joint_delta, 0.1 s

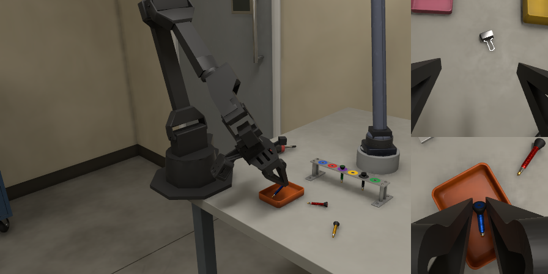R joints 44 -18 154 46 39 80, 154 -250 40, -15 48 -86, 95 31 0, 11. L joints -41 -23 128 43 77 83, 324 524 193, 45 -48 -75, -71 -71 2, 66. Camera 986 -307 479, -92 -12 -36, -10 99 -7

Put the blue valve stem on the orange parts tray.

R522537504546460461490
